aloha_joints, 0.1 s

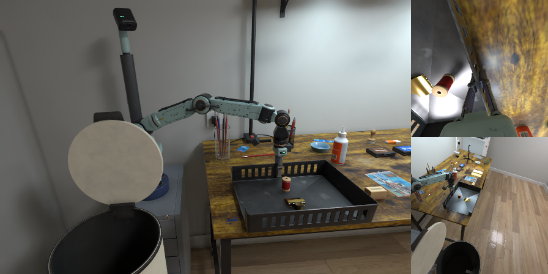R joints 20 62 -3 44 -6 74 -16, 505 -188 29, 0 -2 -100, -1 100 -2, 3. Camera 220 -900 458, 4 93 -36, 100 -6 -4
[0.345, 1.074, -0.047, 0.764, -0.106, 1.294, -0.278, 0.03]

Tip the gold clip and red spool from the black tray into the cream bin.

[0.332, 1.056, -0.063, 0.763, -0.101, 1.307, -0.278, 0.00]
